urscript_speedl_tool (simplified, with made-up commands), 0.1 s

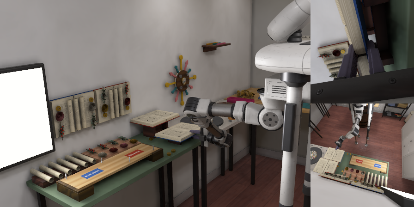R 186 664 1839, -76 3 65, 2 100 -1, 18. Base. Camera 723, -1 25 97, 100 5 0

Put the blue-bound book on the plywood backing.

speedl(in_tool([0.000, -0.004, -0.002, 0.00, 0.00, 0.00]), a=5)
rq_move(255)
set_base([0.000, 0.000, 0.00])
